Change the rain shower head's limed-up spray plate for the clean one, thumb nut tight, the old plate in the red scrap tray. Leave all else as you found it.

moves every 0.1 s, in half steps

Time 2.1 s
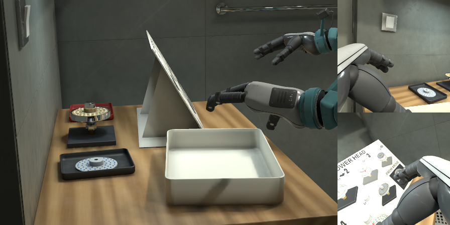C515 R563560606412544481477495597096t515488623i521606624m504606625e670584588 L530564478466552578590542511096t515512623i521394624m504394625e628574412

hold
R506508498506500498500t500506501i500494501m500494500 L494500501497498497500t500494501i500506501m500506500
R515522495512500493500t500511501i500489501m500488500 L486498502490496491500t500489501i500511501m500512500
R524538494520498487500t500511501i500488501m500488500 L477494501484494487500t500489501i500512501m500512500
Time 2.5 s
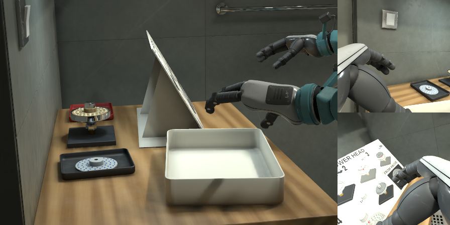C515 R565563605414548484477490597086t515496624i521596626m504598625e672585588 L528564479467557575592539510085t515504624i521404626m504403625e626576414

R530550489527498482500t500508500m500494500 L468494501478492484500t500488500i500511500m500512500
R534554488531498480500t500515501i500491501m500496500 L459494500472488480500t500488500i500511500m500512500
R534556488531496480500t500502500i500499500 L452492501465484476500t500488500i500511500m500512500
R535556489530496478500t500507500i500497500m500497500e548490501 L448490501461482475500t500494500i500502500m500502500
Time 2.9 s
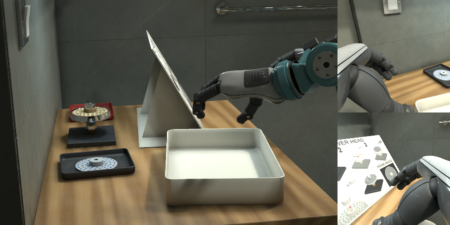C515 R573575603422562494472473592070t515506625i521589626m504592625e682584586 L519563478471576558596527512057t515490624i521417626m504417625e606578416

R535558489530496478500t501523497i500486499m500491499 L447492499461480475500t501477497i500513499m500507499
R535558489528494479500t500498499i500501499m500498500 L449494494462478477500t500497500i500504500m500504500
R534558488527494477500t500491500i500504499 L453494488464474477500t501488498i500510499m500508499
R534556488529494477500 L462494482464470478500t499508501i500497500m500500501
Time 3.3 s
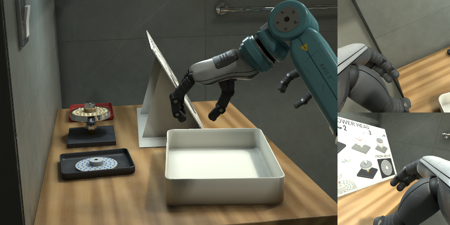C515 R580587601433574506463460584066t515508625i521588625m504589625e692582585 L509562475478593531596515523039t516478623i521426625m504423625e579570420

R534558488529494477500m500501500e532488497 L469494474468468481500m500499500
R532552488525494478500 L478494468473468483500
R526544491520494480500 L486496467479470487500t500503500e458470514
R523538492516496482500 L490494472481474491500e455428467
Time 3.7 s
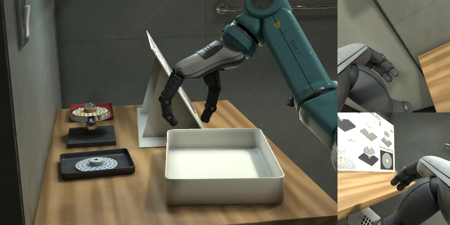C515 R587598599444581517453452574070t515504625i521589625m504590625e697580584 L505561468484598509590511542049t515485624i521421625m504421625e566562425

R519534494513496486500 L493496468484472494500e452378425
R517528493512496488500 L498498455484468494500e459354420
R513522494511498491500 L503500446486466493500e473364442
R507512497 L507498445489464496500e485382461
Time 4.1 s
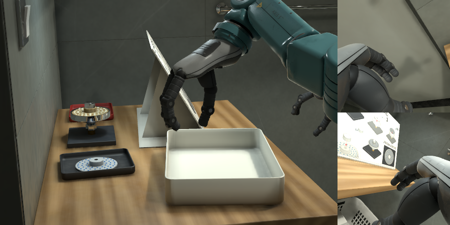C515 R590603598450584523448450569070t515504625i521589625m504590625e700579583 L505561459487599494579514560050t515486624i521421625m504421625e557536411

R502504499501500497500 L508500444492464497500e493398473
L510500443490466498500e497412482
L511500445490466498500e497422493
L509500446489466500500e497430499
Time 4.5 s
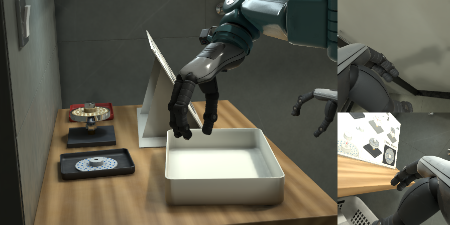C515 R590604598451584523447450569070t515504625i521589625m504590625e700579583 L507561447491598485561517577050t515486624i521421625m504421625e556517407

L509498446489466500500e501438497
L510498448490468502500e499446503
Re500498500 L510498457490472502500e500458504
Re498500501 L507500466492478501500e500470504
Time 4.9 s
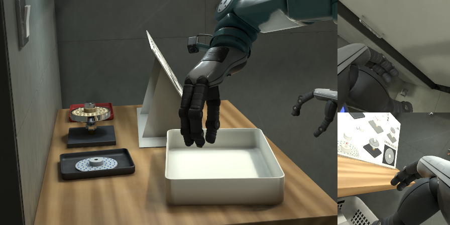C515 R590604598451584523447450569070t515504625i521589625m504590625e700579583 L509560436493597477542524587050t515486624i521421625m504421625e557506407

L503498481494488501500e498484505
L501500493e499494503
hold
hold
hold
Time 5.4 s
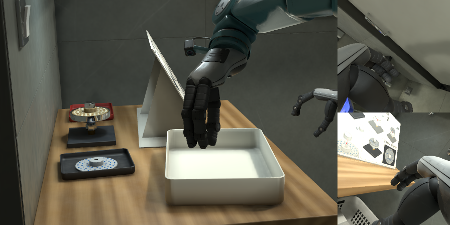C515 R590604598451584523447450569070t515504625i521589625m504590625e700579583 L509560434494597475539526588050t515486624i521421625m504421625e556504407

B503498498
B509495495
R499502503 B516490491
L497500503 B523485487
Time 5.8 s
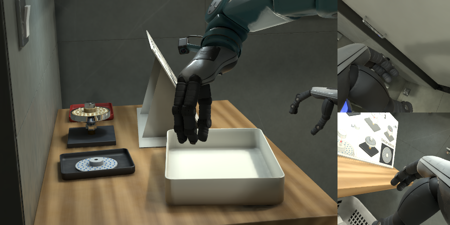C515 R589604604451584524449450570070t515504625i521589625m504590625e699579586 L505560442493597475541526587050t515486624i521421625m504421625e553504412

B530481484
B536478480
B541474477
B546470474
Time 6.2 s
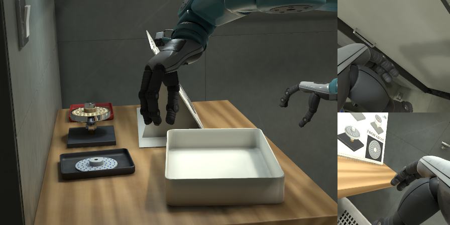C515 R586604625453584527453450573070t515504625i521589625m504590625e694579599 L491560469492597475547526585050t515486624i521421625m504421625e538504434

B550468472
B553466470
B555464469
B557462468
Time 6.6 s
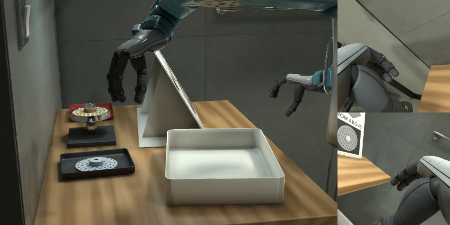C515 R584604656456584531460450577070t515504625i521589625m504590625e689579619 L475560509490597476555526580050t515486624i521421625m504421625e519504469

B558462467
B557463467
B556463468
B554464469
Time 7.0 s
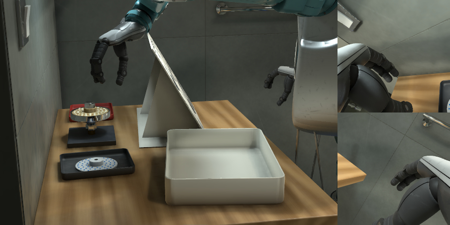C515 R585604689459584536468450581070t515504625i521589625m504590625e686579642 L462560553487597477562526574050t515486624i521421625m504421625e502504510

B552466471
B548469473
B544472475
B539475478
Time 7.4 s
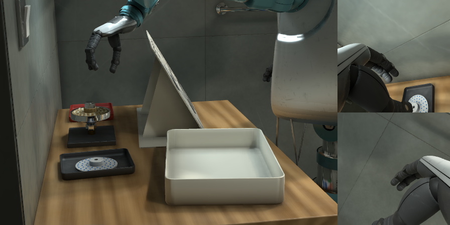C515 R588604715462584539475450583070t515504625i521589625m504590625e685579661 L455560591485596478568526569050t515486624i521421625m504421625e490504545

B533479481
B527483485
B521487488
B514492492
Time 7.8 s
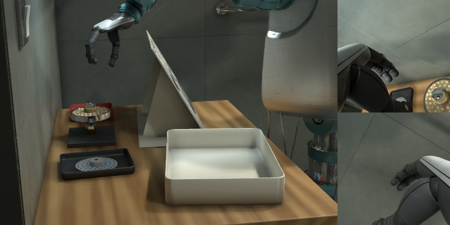C515 R591604730464584540479450584070t515504625i521589625m504590625e686579672 L452560611484596479571526565050t515486624i521421625m504421625e485504566

B506496496
hold
hold
hold
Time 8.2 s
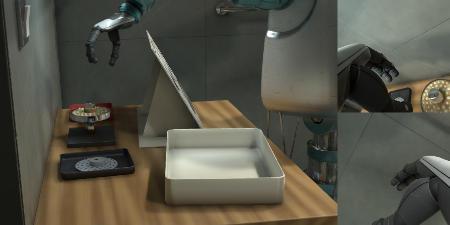C515 R592604730464584541479450584070t515504625i521589625m504590625e686579673 L452560612484597479571526565050t515486624i521421625m504421625e485504568

hold
hold
hold
hold
E511500
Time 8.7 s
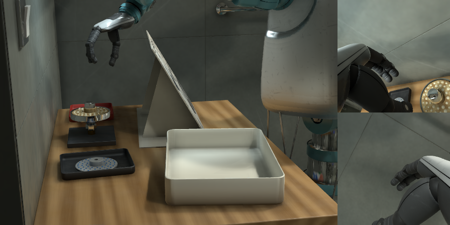C515 R592604730464584541479450584070t515504625i521589625m504590625e686579673 L452560612484597479571526565050t515486624i521421625m504421625e485504568

E537499
E570498
E601497
E621497
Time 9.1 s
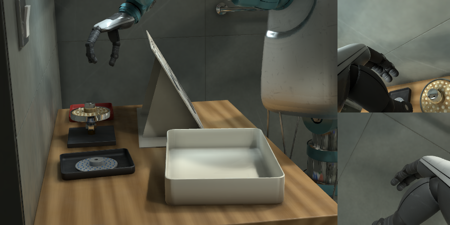C515 R592604730464584541479450584070t515504625i521589625m504590625e686579673 L452560612484597479571526565050t515486624i521421625m504421625e484504568

E627497
E616497
E591498
E555498
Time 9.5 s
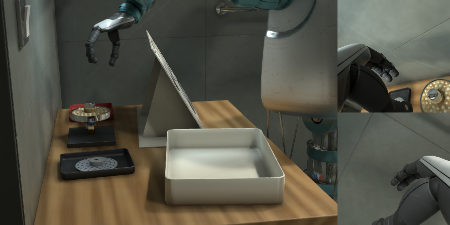C515 R592604730464584541479450584070t515504625i521589625m504590625e686579673 L452560612484597479571526565050t515486624i521421625m504421625e484504568

hold
hold
hold
hold
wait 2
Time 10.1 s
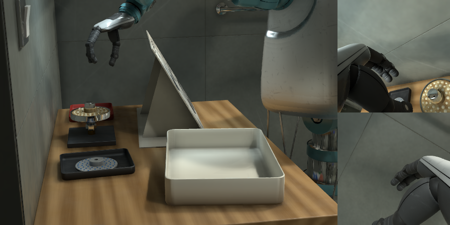C515 R592604730464584541479450584070t515504625i521589625m504590625e686579673 L452560612484597479571526565050t515486624i521421625m504421625e484504568

L496502498500512496500t500497500i500503500m500502500
L494506498500528492500t500495500m500501500
L492508496500540488500t501483498i500510499m500505500
L488510496500548486500t500498500i500501500m500501500
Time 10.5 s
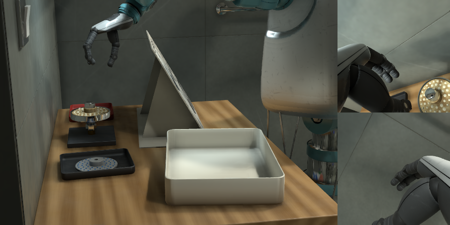C515 R592604730464584541479450584070t515504625i521589625m504590625e686579673 L451561612486597482583522552040t515479624i521425625m504423625e486506563

L486512496501556484500t500503500m500501500
L486514494503562484500
L486514492503564484500
L484512493504564486500
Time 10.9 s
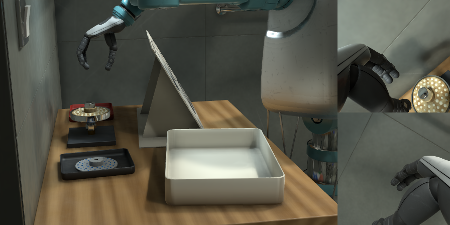C515 R592604730464584541479450584070t515504625i521589625m504590625e686579673 L448564611491599487599510513042t515482624i521424625m504424625e493512548

L484514495504564488500
L486516494506566488500
L486518494506566488500
L486520494506564490500
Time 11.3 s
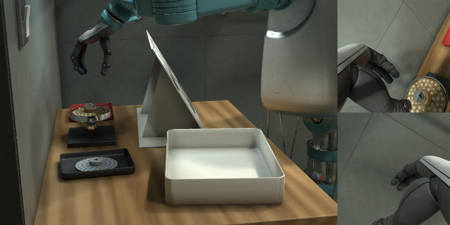C515 R592604730464584541479450584070t515504625i521589625m504590625e686579673 L445567610496600494594502466043t515482624i521424625m504424625e501519538

L488526496506566492500
L490528496506566492500
L492532496504566494500e502508500
L492538496504566496500
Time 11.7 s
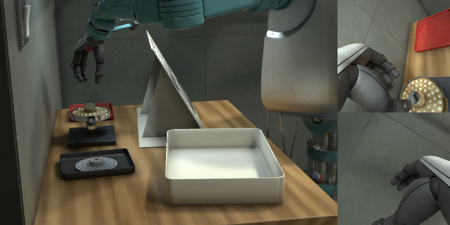C515 R592604730464584541479450584070t515504625i521589625m504590625e686579673 L443573609500600498568499427043t515482624i521424625m504424625e504520535

L494544498504566498500
L498550498502562500500
L500548500500556502500
L500540502500548502500
